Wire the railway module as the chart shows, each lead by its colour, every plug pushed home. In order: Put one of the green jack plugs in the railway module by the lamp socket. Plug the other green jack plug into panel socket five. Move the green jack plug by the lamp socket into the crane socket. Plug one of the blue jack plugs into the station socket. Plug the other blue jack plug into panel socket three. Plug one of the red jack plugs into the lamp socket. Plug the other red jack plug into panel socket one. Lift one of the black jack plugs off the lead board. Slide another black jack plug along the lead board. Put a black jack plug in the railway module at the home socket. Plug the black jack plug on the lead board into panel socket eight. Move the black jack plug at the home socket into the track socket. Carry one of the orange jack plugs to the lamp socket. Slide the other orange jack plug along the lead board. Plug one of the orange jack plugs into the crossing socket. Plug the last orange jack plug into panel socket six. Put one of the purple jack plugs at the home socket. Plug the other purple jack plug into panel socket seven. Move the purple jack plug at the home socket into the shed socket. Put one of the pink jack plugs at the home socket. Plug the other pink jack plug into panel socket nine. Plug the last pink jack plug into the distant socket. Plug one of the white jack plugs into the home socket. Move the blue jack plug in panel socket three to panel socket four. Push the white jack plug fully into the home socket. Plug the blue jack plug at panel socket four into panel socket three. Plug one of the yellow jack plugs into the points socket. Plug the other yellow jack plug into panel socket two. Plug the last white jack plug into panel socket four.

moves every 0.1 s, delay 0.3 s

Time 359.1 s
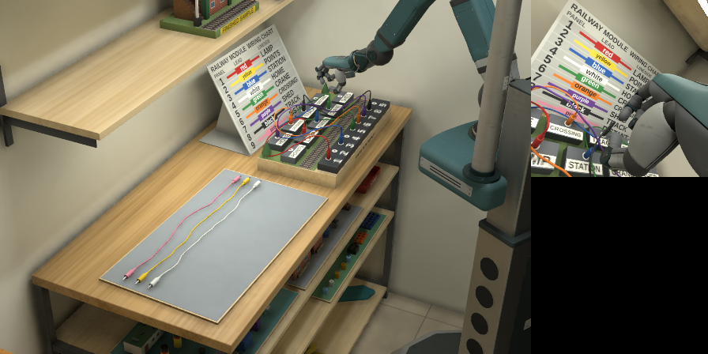C531 R544765816466594510447472580011t517528606i517565608m506543575e620654753

R468516490478515518500
R470520490479514516500
R481514493487509510500
R493505497
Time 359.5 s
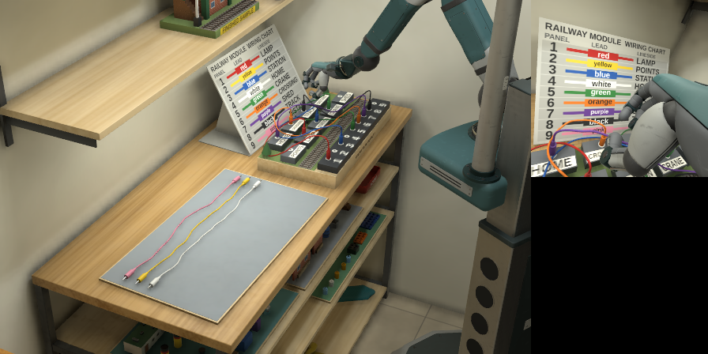C531 R532769812446584494469487594011t517528606i517565608m506543575e612659755

hold
R501500500500500501500
hold
R500500500500500500500
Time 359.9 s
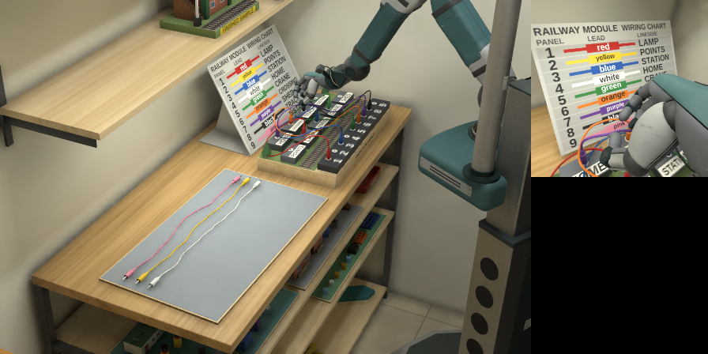C531 R527772810438578489477495597011t517528606i517565608m506543575e608662757

R500502501
R494513504
R487526507
R483532507500499500500
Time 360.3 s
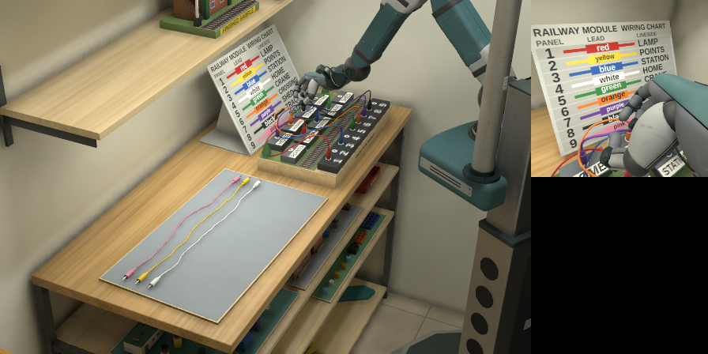C531 R527773810438578490477495597011t517528606i517565608m506543575e607663757

R484532504
R488530498500498500500
R490529493500498500500
R490526491500498500500
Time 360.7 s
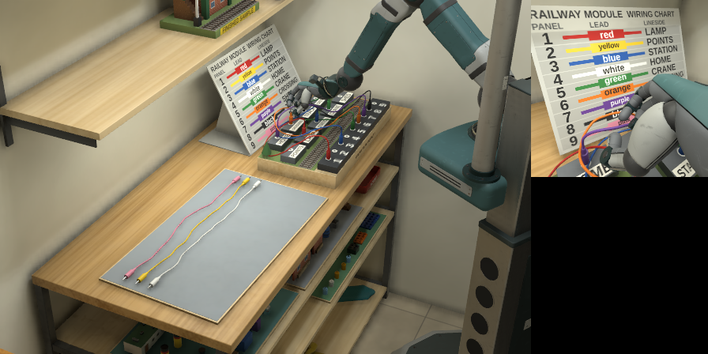C531 R521784812438578489476495597011t517528606i517565608m506543575e600672762

R491523491500498500500
R491515491501498501500
R492509491501498500500
R492505492500498500500m500501500
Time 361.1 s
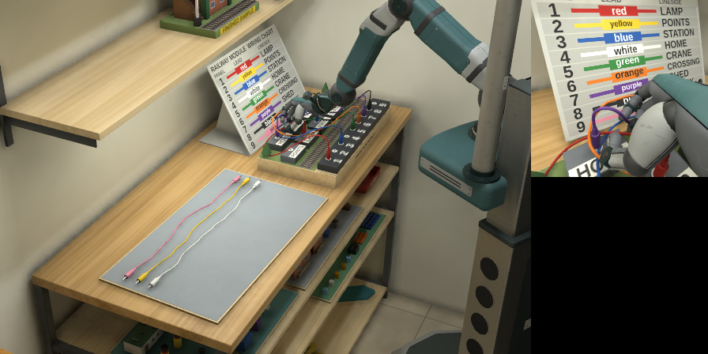C531 R516796808439578486473495596011t517528606i517565608m506543575e593681764

R492503493500498500500
R495502496
R498501498
hold
